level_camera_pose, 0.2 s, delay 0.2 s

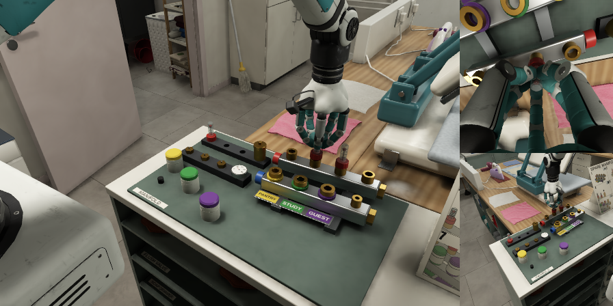R 186 416 648, 0 100 0, 26 0 97, 8, tips 0 -12 145, 11 -4 145, 8 10 145, -7 10 145, -11 -4 145. Base. Camera 538, -2 56 83, 100 3 0
R547604412500600500526500597008t500500500i500500500m500500500r500500500l500500500 B500500500

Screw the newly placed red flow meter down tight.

R547604412500600500590500543019t500523483i468510472m480473472r519473472l533512471
